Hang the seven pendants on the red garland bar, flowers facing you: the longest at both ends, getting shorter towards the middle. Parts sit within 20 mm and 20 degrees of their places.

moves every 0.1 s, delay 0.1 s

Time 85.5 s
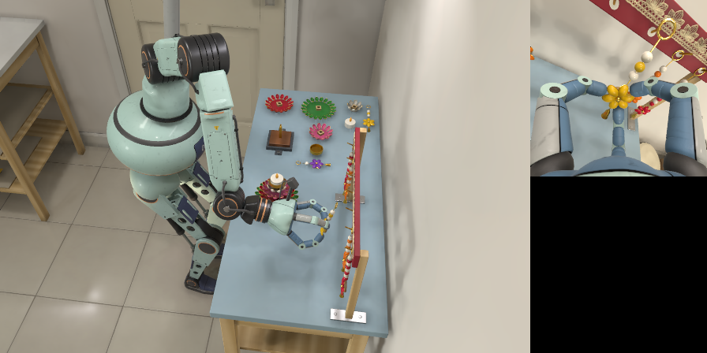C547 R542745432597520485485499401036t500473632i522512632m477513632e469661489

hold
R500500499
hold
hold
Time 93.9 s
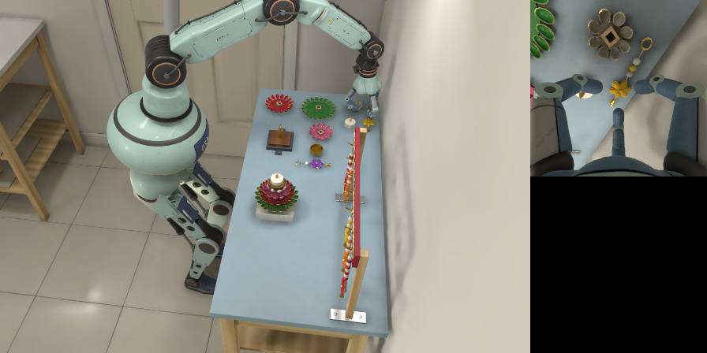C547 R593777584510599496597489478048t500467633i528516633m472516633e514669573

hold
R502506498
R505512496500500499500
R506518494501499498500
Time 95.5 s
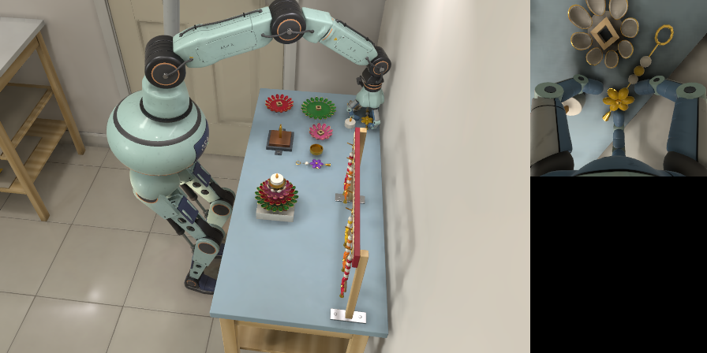C547 R595790583501600500598499480042t500471632i525515632m474515632e519683572

Rt500506500i496497500m504498500
Rm504498501
Rt500502501i496497501
Rt500500499i498498499m501499499
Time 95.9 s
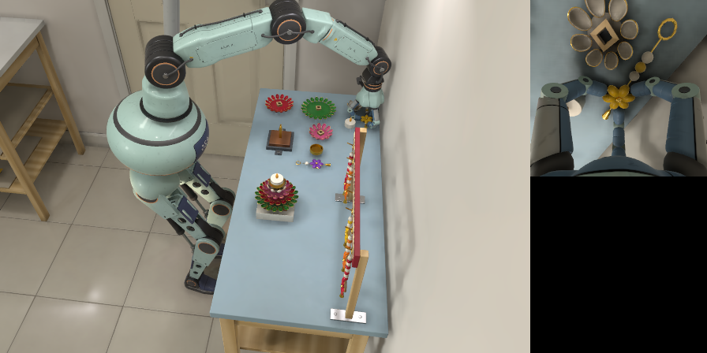C547 R595790583501600500598499480036t500474633i523514632m477514632e519684572

Rt500502499i496497498m504497498
hold
Ri497498499
Rm503498499
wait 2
R500499501
R500493501500500500500
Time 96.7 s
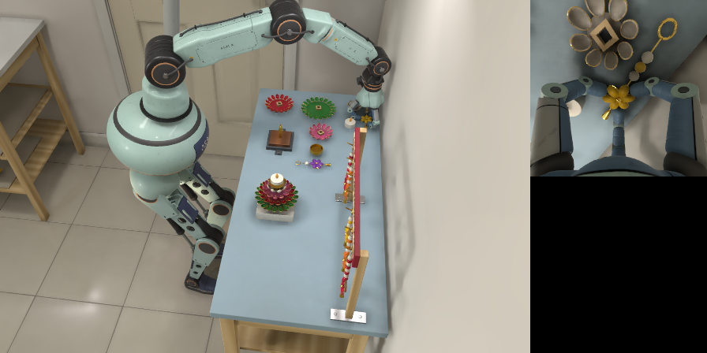C547 R595790583501600500598499480036t500474632i522513632m477513632e519684572

R497483499500501498500
R493473496499503496500
R486465491498505493500
R480459486498507490500
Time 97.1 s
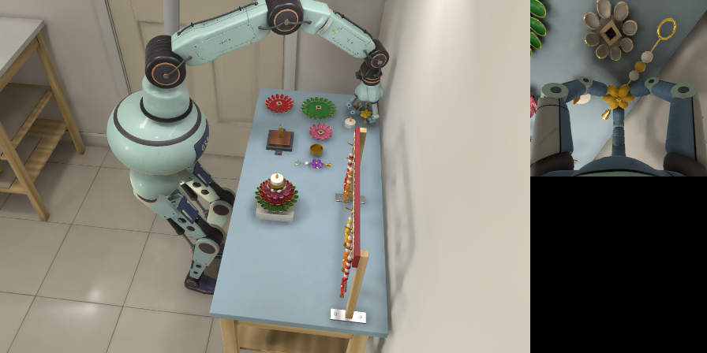C547 R592779581507600498597493476036t500474632i522513632m477513632e514670571

R475456480499508486500
R472459475500507484500
R471463470502507484500
R471466466503507483500
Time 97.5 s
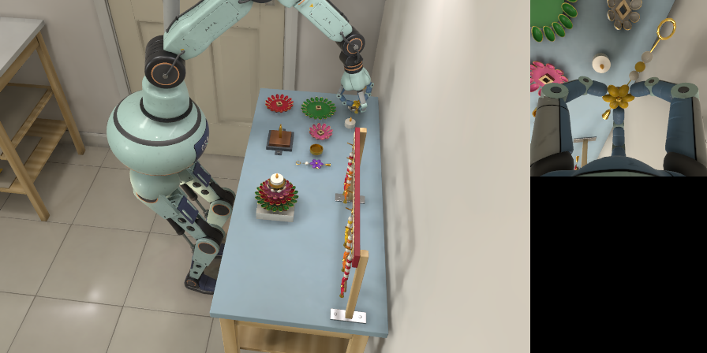C547 R579758569534594497587467464036t500474632i522513632m477513632e496643564

R471471463504507483500
R470475460505508483500
R471478457506509483500
R472480454507509483500
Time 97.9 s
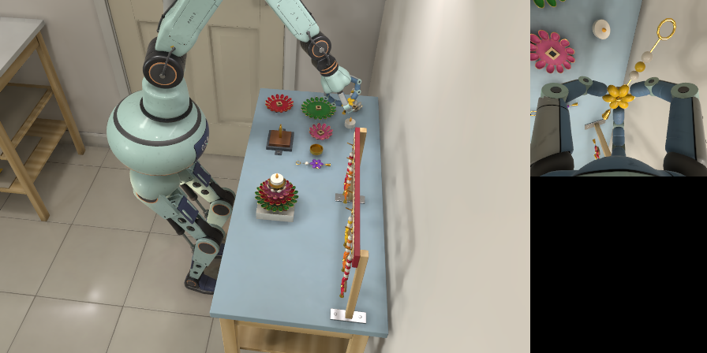C547 R567747551558582499571449451036t500474632i522513632m477513632e478629556

R475484453508510484500
R475487450509511484500
R477490449510512485500
R479492448511513485500
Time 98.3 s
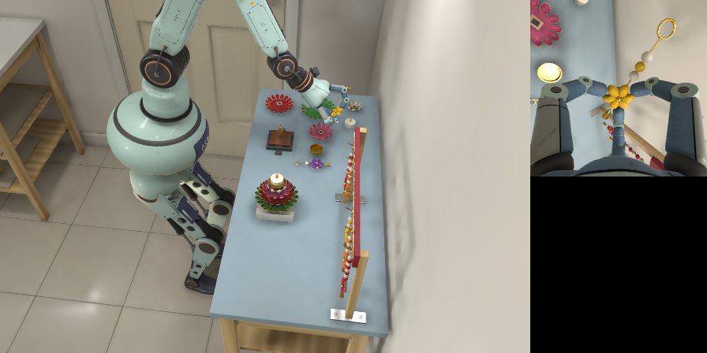C547 R557741532574568499551444435036t500474632i522513632m477513632e468625549

R481495448512513486500
R482497447513513486500
R484499446514513486500
R487502445514513487500
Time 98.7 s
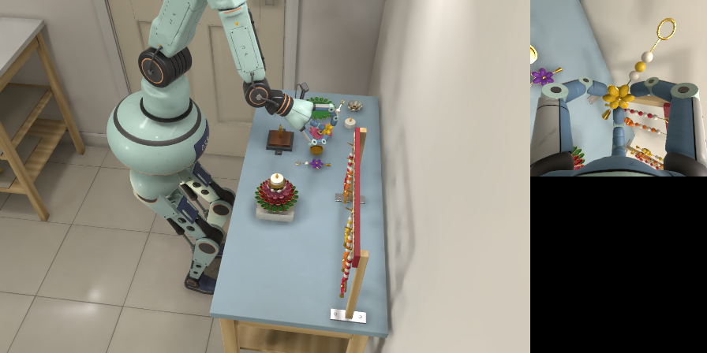C547 R549739509586551495525451416036t500474632i522513632m477513632e470628537

R490504444515513486500
R492505444516512486500
R495507443517511486500
R498508444517510486500
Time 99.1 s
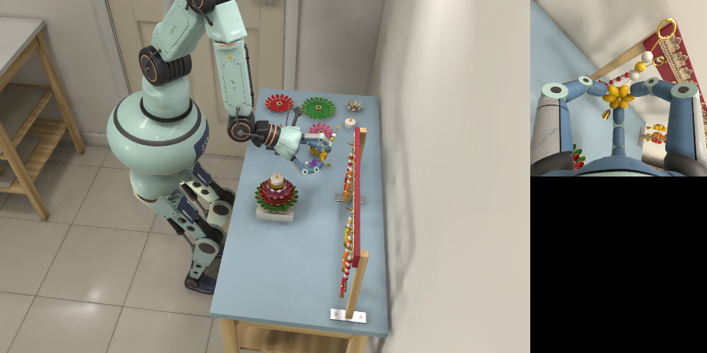C547 R545741484594534490500471404036t500474632i522513632m477513632e473638518

R502509447517508487500
R505510451516507488500
R505509463512505491500
R504506476508503495500
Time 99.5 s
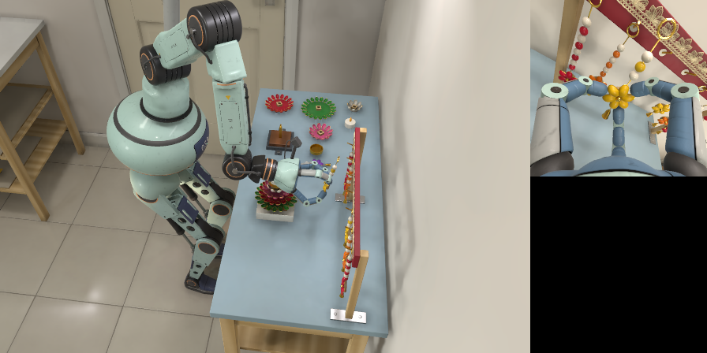C547 R546745463597520487488496401036t500474632i522513632m477513632e475651502

R503502489504502498500
R501501497501501499500
hold
hold
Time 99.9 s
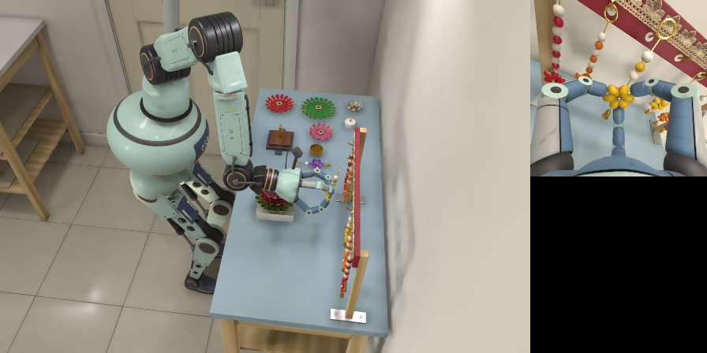C547 R546745460597518486486500401036t500474632i522513632m477513632e476653500

R503500500t500503498
R507501499
R510504499
R511505499
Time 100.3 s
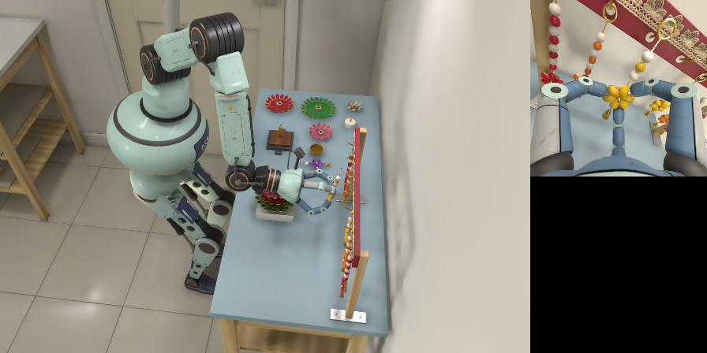C547 R550746459597518486486499401036t500474632i522513632m477513632e477655500

R510505499
R508506499
R506505499
R504503499
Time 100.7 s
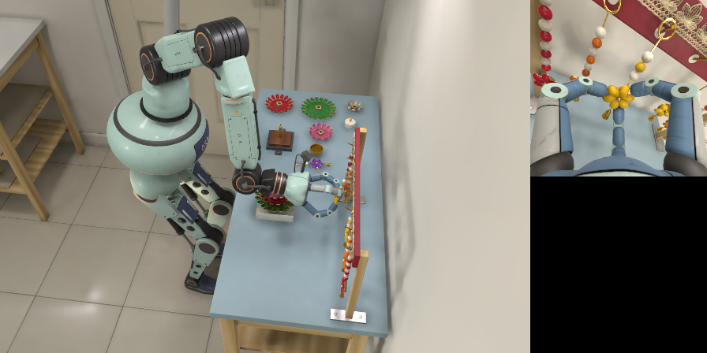C547 R553748459597518486486499401036t500474632i522513632m477513632e479657500

R502502500
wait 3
Rt500501499i498499499m501499499
Rt500500501i499500500m501500500
Rt500498500i502501500m498501500
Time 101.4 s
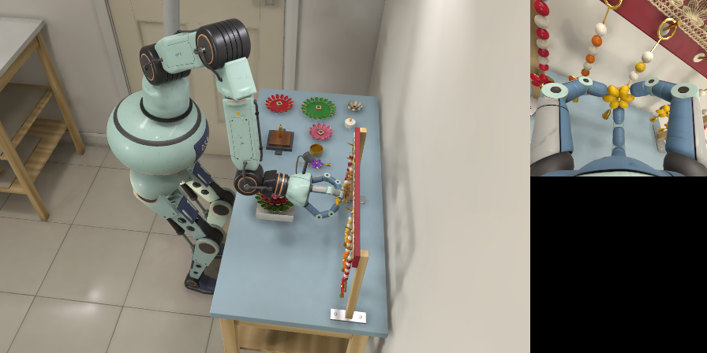C547 R553749459597518486486499401036t500474632i522513632m477513632e480658500

Rt500496500i504502500m496502500
Rt500495500i504502500m496502501
hold
Ri502501501
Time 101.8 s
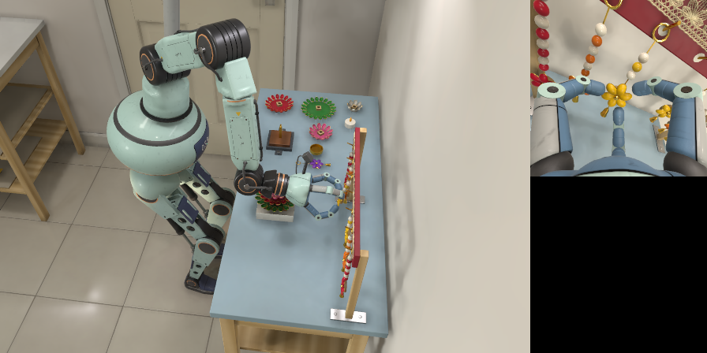C547 R553749459597518486486499401045t500469632i526516632m473515633e480658500

hold
hold
Rt500499501i501500500
hold
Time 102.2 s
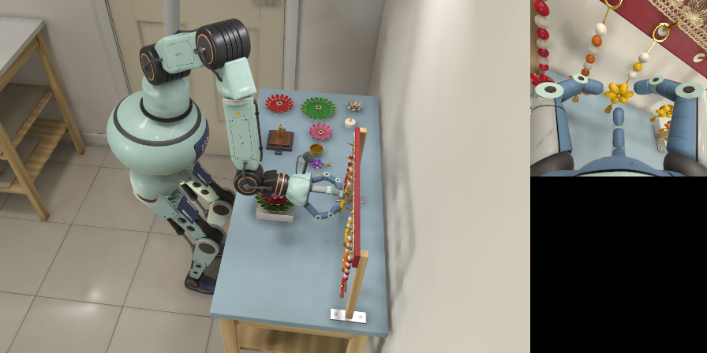C547 R553749459597518486486499401047t500468633i527516633m473516633e480658500

hold
hold
hold
hold
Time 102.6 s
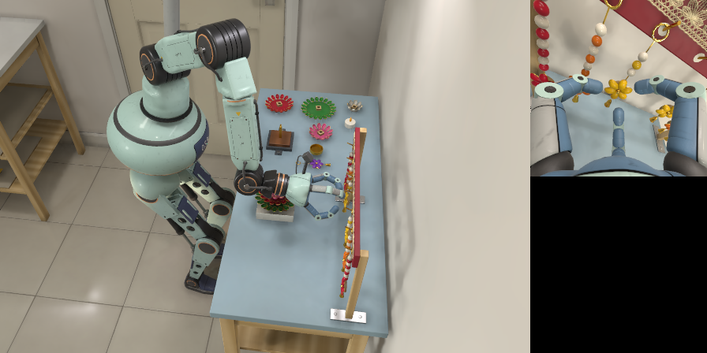C547 R553749459597518486486499401048t500468633i528516633m473516633e480658500

R497500501
R493500502499500501500
R488500505494501505500
R486500508487501510500
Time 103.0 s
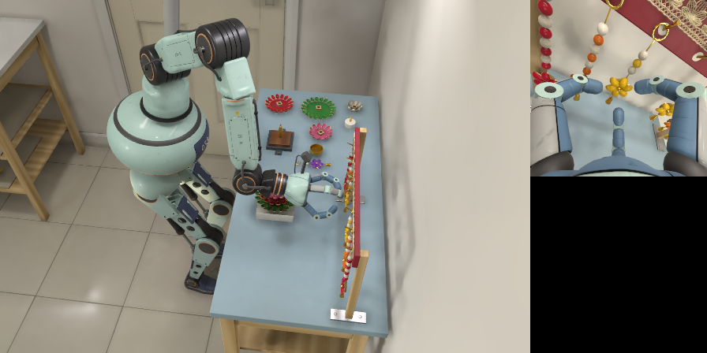C547 R551749459597519486486497401048t500468633i528516633m473516633e478655500

R487500512479501516500
R490500515474499521500t500501500
R492500519471496525500
R493501522470493527500
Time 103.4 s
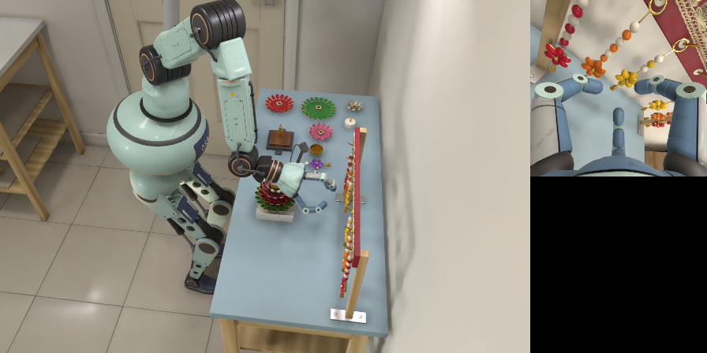C547 R546749465589538476492461408047t500468633i528516633m473516633e476643512

R494503524472489527500
R496504526473486527500
R497505527474483527500
R498506530476480527500
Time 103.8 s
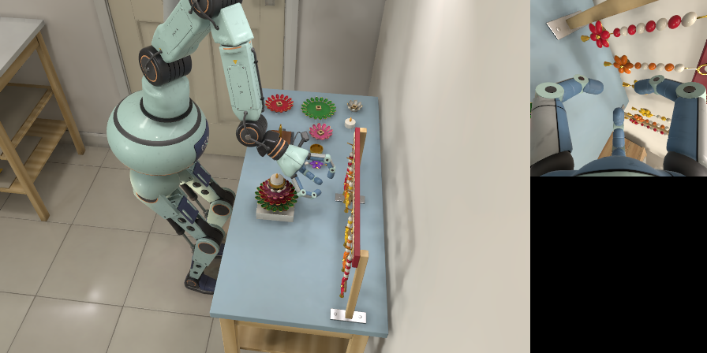C547 R543751475574560469529430434047t500468633i528516633m473516633e475634526

R499507530479477526500
R500508531480475526500
R501509531482473525500
R501510532485471525500
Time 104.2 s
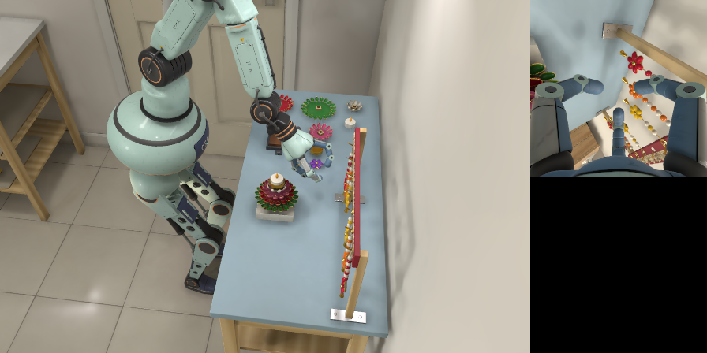C547 R543755489557576470573436475047t500468633i528516633m473516633e475631536

R502511532487468524500
R502512531489468523500
R503515531490466522500
R504516532492465521500
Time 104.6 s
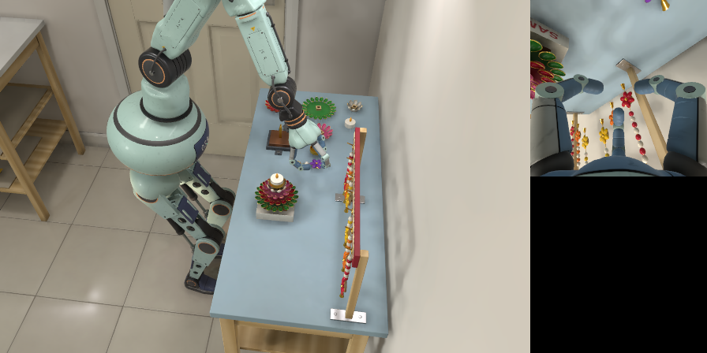C547 R543760503539589478591467527047t500468633i528516633m473516633e478632541

R503517531496465520500
R503518531498463519500
R504519528499462518500
R504519526501462516500
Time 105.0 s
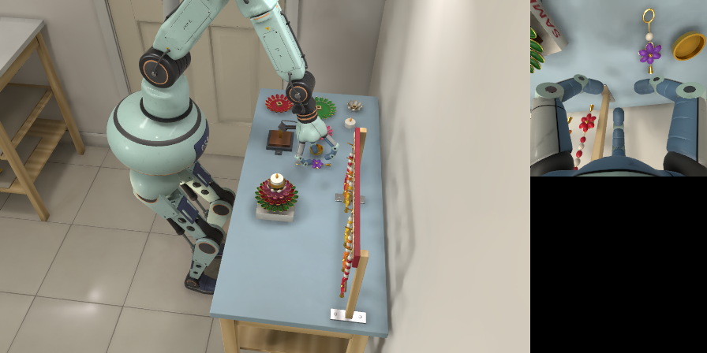C547 R544768516521597487568495573047t500469633i528516633m473516633e486637543

R504520524503462515500
R503519520504466512500
R502515515504473509500
R502510509503483505500
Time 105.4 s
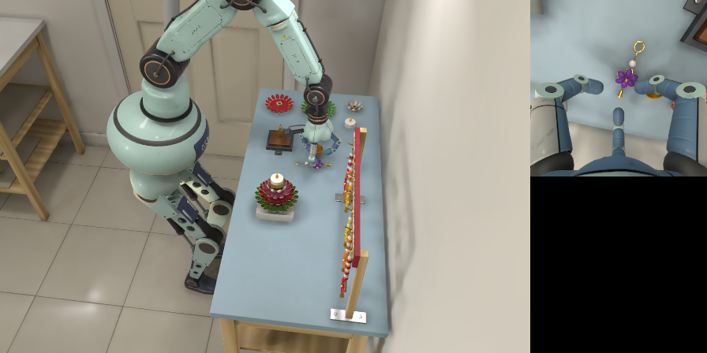C547 R545777526503600498522501598047t500469633i528516633m473516633e495644543

R501505505501492502500
hold
R500500500500499500500
R500500499
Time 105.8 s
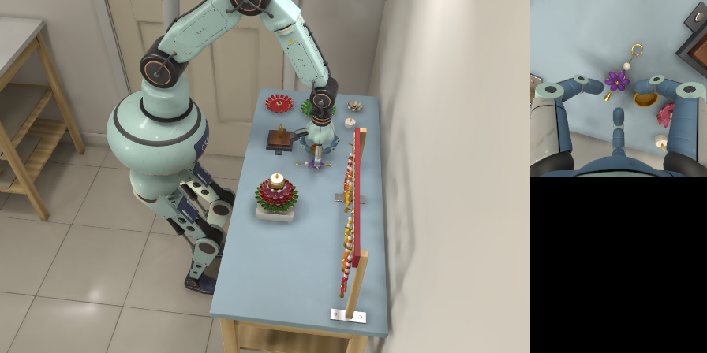C547 R546779528500600500511500599047t500469633i528516633m473516633e496646543

hold
R500501500
R500508499
R500517498
